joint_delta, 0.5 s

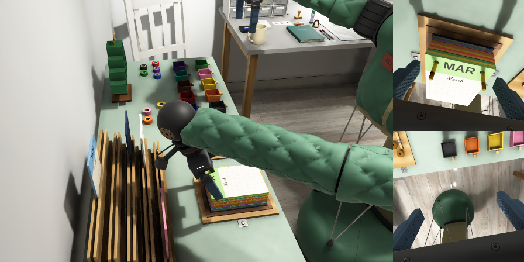R joints 107 52 -78 120 -68 106 -108, 608 -206 313, 0 0 -100, 0 -100 0, 110. L joints 97 36 -100 83 -68 102 -137, 824 201 75, -41 3 -91, -7 -100 0, 110. Torso joints 524. Camera 1006 752 684, -19 -76 -62, -97 24 1

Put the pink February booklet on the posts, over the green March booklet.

R500500500500500500500500 L542553518590398405528500
